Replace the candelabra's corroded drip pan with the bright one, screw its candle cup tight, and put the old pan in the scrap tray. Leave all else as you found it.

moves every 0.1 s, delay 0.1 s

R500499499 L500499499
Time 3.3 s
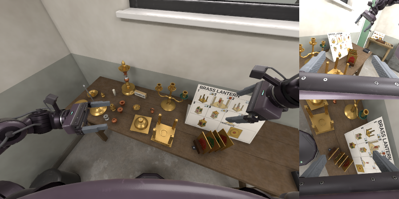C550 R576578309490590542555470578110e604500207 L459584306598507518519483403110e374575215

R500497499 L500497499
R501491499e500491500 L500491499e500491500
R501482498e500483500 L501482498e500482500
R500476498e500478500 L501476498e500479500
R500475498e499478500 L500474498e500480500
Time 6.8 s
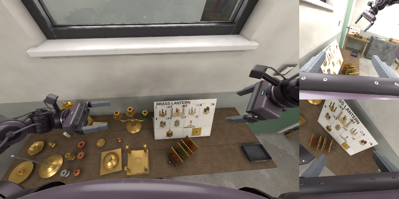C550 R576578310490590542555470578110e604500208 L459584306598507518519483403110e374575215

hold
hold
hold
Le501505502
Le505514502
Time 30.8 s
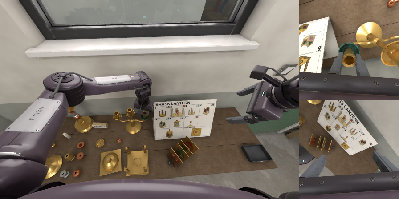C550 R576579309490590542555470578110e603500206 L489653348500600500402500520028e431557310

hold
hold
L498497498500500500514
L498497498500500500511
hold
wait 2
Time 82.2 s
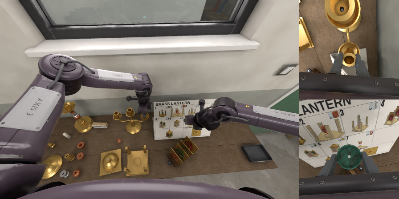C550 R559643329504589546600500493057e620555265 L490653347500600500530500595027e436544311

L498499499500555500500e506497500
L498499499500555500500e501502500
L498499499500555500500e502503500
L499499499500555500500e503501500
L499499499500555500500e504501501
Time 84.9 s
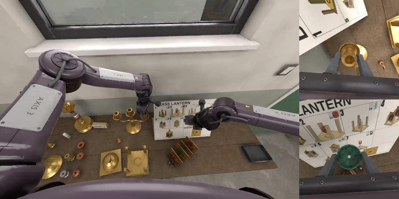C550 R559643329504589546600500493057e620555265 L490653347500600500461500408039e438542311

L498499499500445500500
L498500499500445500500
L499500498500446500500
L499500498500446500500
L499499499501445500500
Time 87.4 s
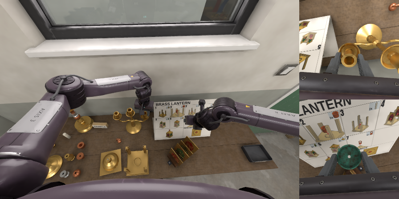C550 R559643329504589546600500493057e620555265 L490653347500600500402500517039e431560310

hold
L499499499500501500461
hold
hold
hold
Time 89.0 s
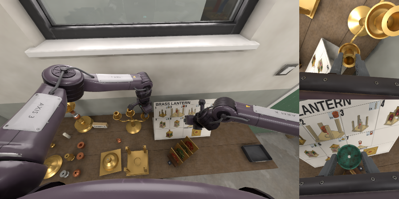C550 R559643329504589546600500493057e620555265 L490653347500600500458500591027e433552311

L499499499500555500500
L499499499500555500500e509484501
L499499499500555500500
L499499499500554500500
L499499499500555500500e505497500
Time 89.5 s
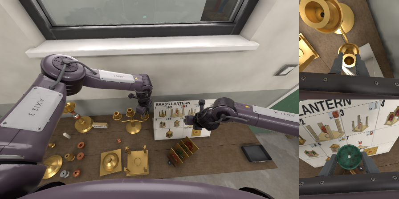C550 R559643329504589546600500493057e620555266 L490654347500600500558500581027e437544311

L499499499500555500500e503502500
L499499499500555500500e504501500
L499499499500555500500e505500500
L499499499500555500500e504501500
L499499499500554500500e502502500
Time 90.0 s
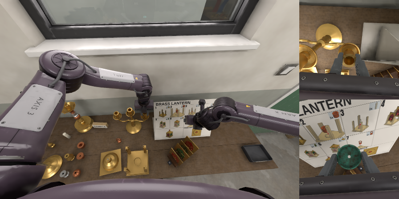C550 R559642329504589546600500493057e620555265 L490653347500600500600500490027e438542311

L499499499500555501500e501504501
L499499499500555501500e502503501
L499499499500555500500e506499500
L499499499500555500500e504500500
L499499499500555501500e501504501
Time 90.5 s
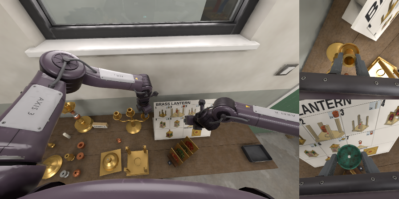C550 R559643329504589546600500493057e620555265 L490653347500600500542500409027e438542311

L499499499500555500500e502502500
L499499499500554500500e505499500
L499499499500542500500
L499499499500520500500
hold
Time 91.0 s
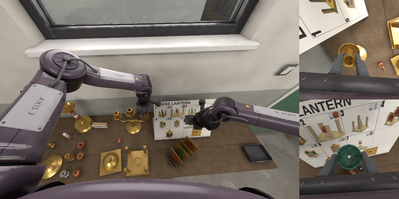C550 R559643329504589546600500493057e620555265 L490654347500600500455500410027e439541311

L499499499500501500500
hold
hold
L499499499500500500514
L499499499500500500512
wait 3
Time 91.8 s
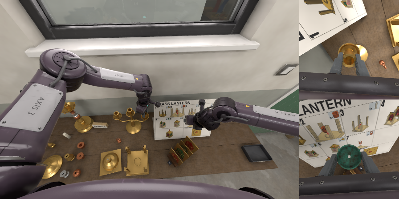C550 R559643329504589546600500493057e620555265 L490654347500600500454500411027e439541311

hold
L498500498500487500500
L498500498500465500500
L499499499500450500500
L499499499500446500500
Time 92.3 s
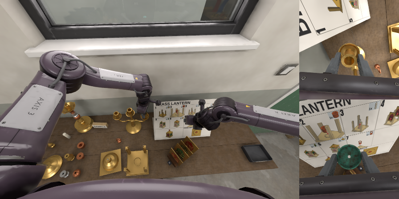C550 R559643329503589546600500493057e620555265 L489654347500600500477500403039e437543311

L499500498501446500500
L498500498501445500500
L499500498500445500500
L499500499500445500500
L499499499500445500500
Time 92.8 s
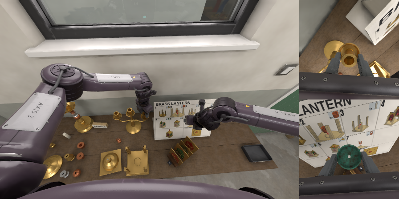C550 R559643329504589546600500493057e620555265 L490654347500600500572500431039e433552311

L499499499500445500500
L499500498500446500500
L498500498500446500500
L498499499500445500500e501507499
L499499499501445500500e502500500
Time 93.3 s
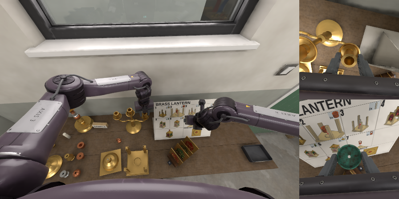C550 R559643329504589546600500493057e620555265 L490654347500600500596500528039e431560310

L500499499501445500500e504498501
L499500498500445500500e503502500
L499499499500446500500e503499500
L499499499500446500500
L499499499500445500500e503501500
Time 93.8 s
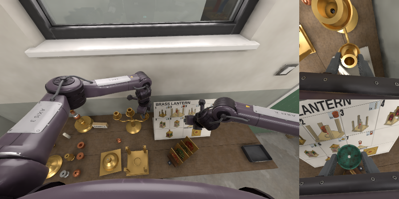C550 R559643329504589546600500493057e620555265 L489654347500600500524500597039e431560310

L498500498500445500500e504498501
L499499498500445500500e503500500
L499499498500445499500e503501501
L499500499500445500500e502503499
L499499499500445500500e503501500
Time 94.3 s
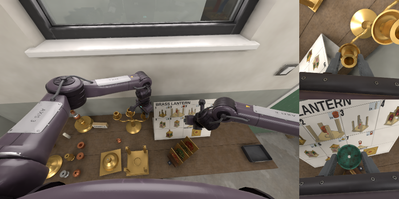C550 R559643329504589546600500493057e620555265 L490654347500600500428500570039e431561310

L499500498500458500500e504498501
L499500498500480500500
hold
hold
L498499499
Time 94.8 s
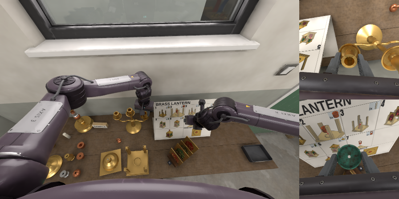C550 R559643329504589546600500493057e620555265 L490654347500600500401500517039e431560310

hold
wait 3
L499498499501500500461
hold
L498499498
hold
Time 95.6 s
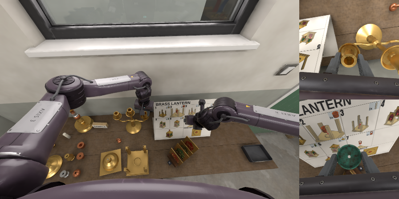C550 R559643329504589546600500493057e620555265 L489654347500600500401500517034e431560310

hold
hold
L498500499500511500500
L498500499500532500500
L498500499500546500500
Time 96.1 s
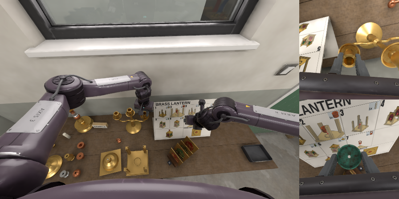C550 R559643329504589546600500493057e620555265 L489654347500600501405500530027e430560310

L498500499500550500500
L498500499500550500500e508485503
L498500499500550500500
L498500499500550501500
L498500499500550501500
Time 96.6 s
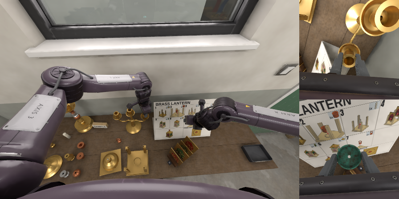C550 R559643329504589546600500493057e620555266 L489654348501600500469500595027e432553311

L498500499500551501500
L498500499500551501500
L498500499500550501500e512485501
L498500499500550501500
L498500499500550501500
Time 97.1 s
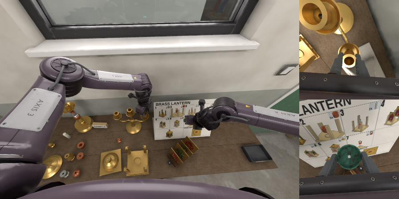C550 R559643329504589546600500493057e620555266 L489654348501600500560500580027e435546311

L498500499500550501500e508495500
L498500499501550501500e503501500
L498500499501550501500e504501500
L498500499501550501500e503501501
L498500499501550500500e502502501
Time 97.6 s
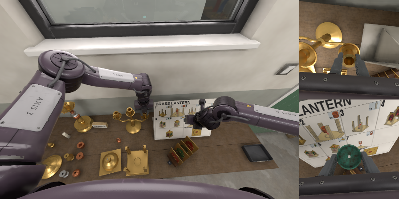C550 R559642329503589546600500493057e620555265 L489653347500600500600500497027e437542311

L498500499501539500500
L498500499501519500500
hold
hold
L498500499501514500500e502505500
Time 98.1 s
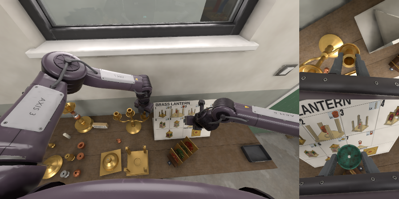C550 R559644329504589546600500493057e620555265 L489655347500600500588500453027e438543311

L498500499501528500500
L498500499501533500500e502503500
L498500499501534500500e500503501
L498500499501534500500e500503501
L498500499501534500500e502502500
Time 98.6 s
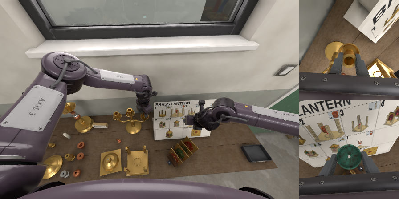C550 R559644329504589546600500493057e620556265 L489656347500600500552500415027e438544311

L498500499501535500500e501504500
L498500499500535500500
L498500499500535500500e501502501
L498500499500536500500
L498500499500537500500e503503500
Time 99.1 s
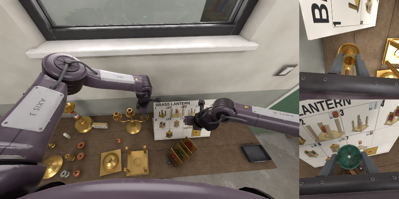C550 R559644329504589546600500493057e620556266 L489655347500600500492500400027e438544311

L499500499500534500500
L500499499500521500500
L500499498500508500500
hold
hold
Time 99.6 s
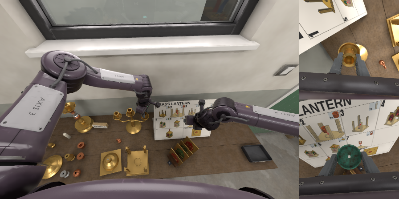C550 R559643329504589546600500493057e620555265 L489654347500600500454500411028e439542311

hold
hold
L501499498
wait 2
L501499498500512500500
L501499498500521500500
L500499498500515500500
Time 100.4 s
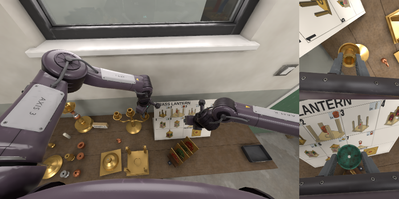C550 R559643329504589546600500493057e620555265 L490654347500600500444500417027e440542311

L499499498500507500500
hold
L499499499
L499499499500502499523
hold
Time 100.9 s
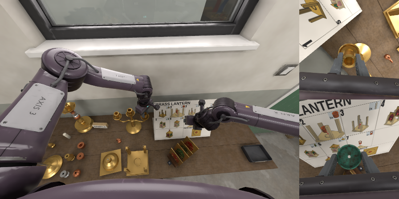C550 R559643329504589546600500493057e620555265 L490654347500600500438500422027e440540311

hold
L499499499500501500500
hold
hold
R501499498 L498497499
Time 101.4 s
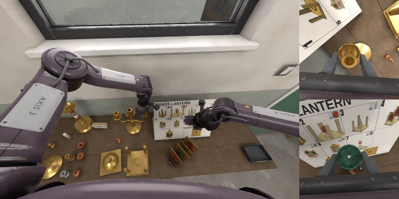C550 R559643329504589546600500493057e620555265 L490654347500600500437500422050e440540311

R511500495500501500500 L498487499
R522501492500502500500 L498476497
R532501489500502500500 L494467492503498499500
R539501487500503500500 L487463487505495498500
R544502485501503500500 L479464481508492496500
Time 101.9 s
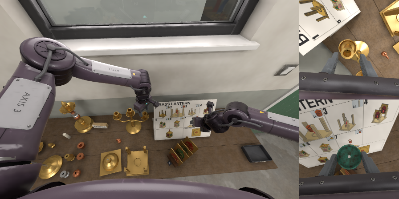C550 R570644326505589546600500490057e624554255 L488643345501600503439503421050e435534309

R546504484501504500500 L472467476510490496500
R548506485500504500500 L467473472510489496500
R549508485500504500500 L465481470510489496500
R550511486500504500500 L465494468511490495500e451507477
R548513486500504500500 L467505469511490495500e453519478
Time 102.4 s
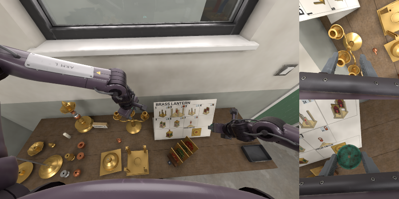C550 R597648318508589546598500483057e628551231 L472629332507597523456524414050e409523299

R547514486500504499500 L471512473509491496500e461524480
R547516485500504499500 L477514479507493497500e470526483
R548517486500504500500 L486509488503496499500e484519491
R547518486500504500500
R547519486501504500500e501501498 L499500499500500500500
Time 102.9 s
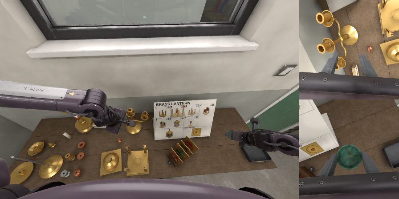C550 R624657311511589544597500475057e628548222 L461634322508593536468537413050e390535290

R546520486500504500500e501503502 L500500499
R545520486500504500500e501503509
R543521486500503499500e502504515
R543524485500504499500e502506519
R542524487501504500500
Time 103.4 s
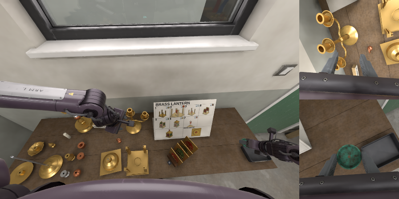C550 R649670304514589544595500469057e627549224 L460634322508593536468537413050e388535289

R539523488501504500500
R535521489500503499500
R528518490500503499500
R522514492
R517510493500502499500
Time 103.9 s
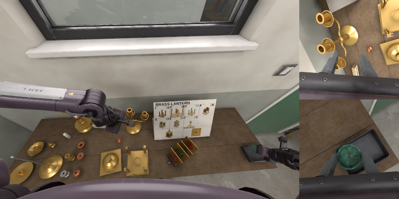C550 R668682298517589543593500463057e627556236 L460634322508593536468537413050e388535289

R513507495
R507504497500501500500
hold
hold
hold
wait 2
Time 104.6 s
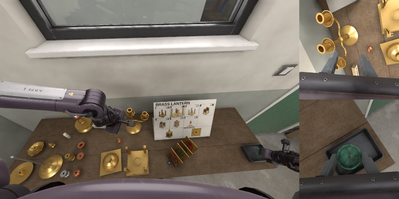C550 R673685296518589543592500462057e627560241 L460634322508593536468537413050e388535289

R500498498 L498500500
hold
R499498499
L499500499
hold
R500499499
R505504499
R509510499e496518509
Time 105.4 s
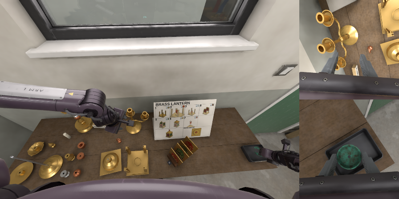C550 R674685296518589543592500462057e627560241 L460634322508593536468537413050e388535289

R506514500
R501515498
R499512500
R499510499
R499509499
